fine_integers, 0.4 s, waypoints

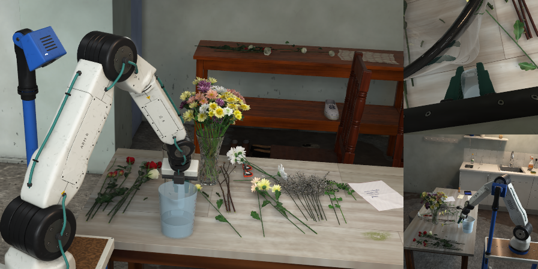R 500 535 102, 0 44 -90, 100 0 0, 22. Camera 707 -1250 1000, -8 93 -37, 99 10 3
50006,53488,10162,-19667,-19746,-4553,2195

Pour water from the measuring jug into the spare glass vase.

49743,53142,11745,-19808,-19572,-4521,0
